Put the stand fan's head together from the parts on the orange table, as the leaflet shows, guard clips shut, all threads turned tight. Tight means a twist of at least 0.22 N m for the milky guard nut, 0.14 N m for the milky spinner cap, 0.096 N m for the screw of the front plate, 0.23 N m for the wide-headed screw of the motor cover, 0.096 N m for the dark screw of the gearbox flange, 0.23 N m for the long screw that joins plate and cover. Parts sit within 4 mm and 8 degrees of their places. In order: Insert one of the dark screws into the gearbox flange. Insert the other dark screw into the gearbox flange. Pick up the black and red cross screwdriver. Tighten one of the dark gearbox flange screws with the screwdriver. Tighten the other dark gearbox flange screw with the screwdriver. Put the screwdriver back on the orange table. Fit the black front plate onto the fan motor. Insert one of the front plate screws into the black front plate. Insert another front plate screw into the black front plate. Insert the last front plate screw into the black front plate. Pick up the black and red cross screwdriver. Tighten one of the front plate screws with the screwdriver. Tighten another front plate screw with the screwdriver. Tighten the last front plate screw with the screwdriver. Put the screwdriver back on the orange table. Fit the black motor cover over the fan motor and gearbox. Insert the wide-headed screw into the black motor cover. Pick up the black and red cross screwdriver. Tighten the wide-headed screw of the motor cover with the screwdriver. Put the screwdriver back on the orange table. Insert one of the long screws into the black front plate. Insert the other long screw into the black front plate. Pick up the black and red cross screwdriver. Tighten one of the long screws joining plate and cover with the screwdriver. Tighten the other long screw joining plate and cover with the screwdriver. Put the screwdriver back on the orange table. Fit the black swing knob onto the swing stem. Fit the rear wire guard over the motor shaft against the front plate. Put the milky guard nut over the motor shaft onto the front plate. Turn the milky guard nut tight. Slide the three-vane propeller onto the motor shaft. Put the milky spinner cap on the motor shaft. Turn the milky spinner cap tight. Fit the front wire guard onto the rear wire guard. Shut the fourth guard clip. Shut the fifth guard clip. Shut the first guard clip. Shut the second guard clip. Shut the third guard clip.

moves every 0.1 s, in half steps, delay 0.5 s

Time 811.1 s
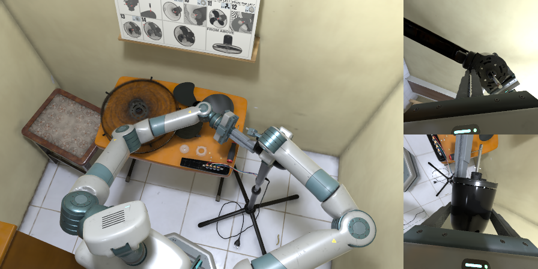C564 R561823386525594525561465571106e597769303 L541833393574496433537419546005e410838408

hold
L500498496501500498510
L499498497501500498508
L498498499
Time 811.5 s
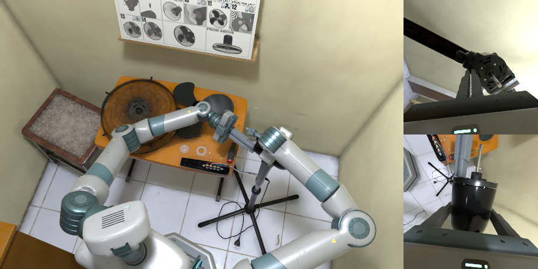C564 R561823386525594525561465571106e597769303 L540833393574496433537419546005e410838409

L493498503
L489498507
hold
hold
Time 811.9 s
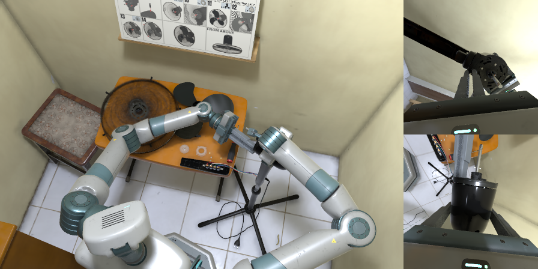C564 R561823386525594525561465571106e597769303 L541833393574496433537419546015e411838408

hold
hold
L498498499500500500487
hold
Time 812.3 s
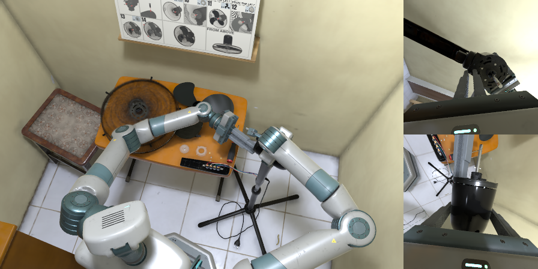C564 R561823386525594525561465571106e597769303 L540833393574496433537419545013e410838408

hold
hold
hold
L499498497
